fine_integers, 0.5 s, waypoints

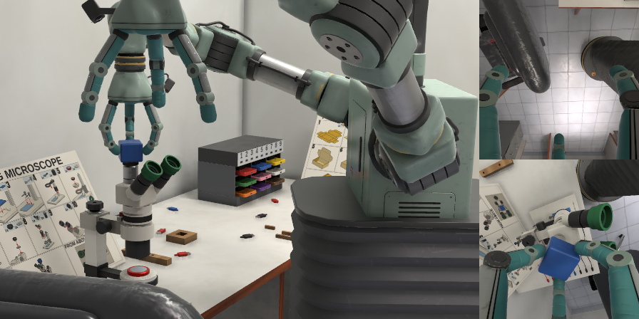R 532 -118 349, 1 -1 -100, -17 98 -1, 47, tips 0 -30 145, 29 16 146, -27 15 146. L 426 421 505, -1 0 -100, 0 -100 0, 142, tips 0 82 147, 71 -41 147, -71 -41 147. Base. Camera 317 1349 638, 0 -98 -21, -100 0 2
53150,-11844,34884,-2730,31227,-134,4690,0,-2963,14538,2937,1618,14640,-2709,1543,14601,42619,42124,50520,-31398,-3,154,14210,0,8200,14657,7108,-4106,14653,-7106,-4105,14654,0,0,0

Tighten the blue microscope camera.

53153,-11969,34858,14106,27974,-76,3250,0,-2775,14558,2278,1350,14419,-2118,1256,14413,42594,42032,50565,-31413,3,24,14210,0,8202,14656,7109,-4106,14653,-7108,-4105,14653,-7,-29,-3
